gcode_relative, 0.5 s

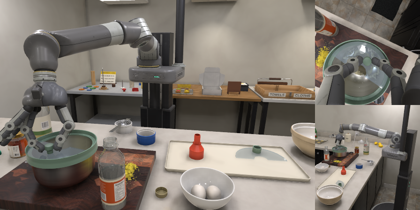R 871 26 168, 26 17 -95, 54 -84 0, 21, tips 0 -24 176, 30 127 155, 0 20 177, -30 127 155. Base. Camera 1283 506 445, -90 -33 -28, -35 94 0

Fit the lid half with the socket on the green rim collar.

G91 G1 X0.0 Y0.0 Z0.0 A0.0 B0.0 C0.0 S42.3
M100 (thumb) 0.0 3.5 -0.3
M100 (middle) 0.0 11.5 1.5
